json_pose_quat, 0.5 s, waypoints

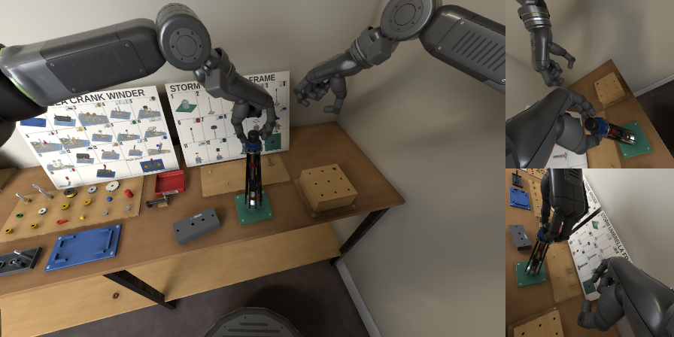R 549 -141 317, 0 0 -100, 51 86 0, 20, tips 17 22 107, 17 72 108, 7 44 74, -10 40 66, -22 39 60. L 468 7 304, 0 1 -100, -40 92 1, 30, tips 15 -24 125, 24 -69 126, 6 -69 126, -10 -41 61, -22 -40 55. Base. Head 1 44. Camera 112 2 592, 67 1 -75, 2 -100 0
{"right": {"position": [0.549, -0.141, 0.317], "rotation": [0.001, -0.263, -0.965, 0.000], "gripper": 0.020, "thumb": [0.017, 0.022, 0.107], "index": [0.017, 0.072, 0.108], "middle": [0.007, 0.044, 0.074], "ring": [-0.010, 0.040, 0.066], "little": [-0.022, 0.039, 0.060]}, "left": {"position": [0.468, 0.007, 0.304], "rotation": [0.001, 0.202, -0.979, -0.004], "gripper": 0.030, "thumb": [0.015, -0.024, 0.125], "index": [0.024, -0.069, 0.126], "middle": [0.006, -0.069, 0.126], "ring": [-0.010, -0.041, 0.061], "little": [-0.022, -0.040, 0.055]}, "base": [0.000, 0.000, 0.000], "head": [0.020, 0.766]}

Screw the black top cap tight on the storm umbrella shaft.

{"right": {"position": [0.549, -0.143, 0.317], "gripper": 0.021, "index": [0.017, 0.072, 0.107], "middle": [0.007, 0.044, 0.073], "little": [-0.022, 0.040, 0.059]}, "left": {"position": [0.468, 0.006, 0.305], "rotation": [0.004, 0.642, -0.767, -0.001], "gripper": 0.031, "thumb": [0.016, -0.024, 0.125], "index": [0.024, -0.069, 0.125], "middle": [0.006, -0.070, 0.126], "ring": [-0.010, -0.041, 0.065], "little": [-0.022, -0.040, 0.058]}, "head": [0.017, 0.765]}
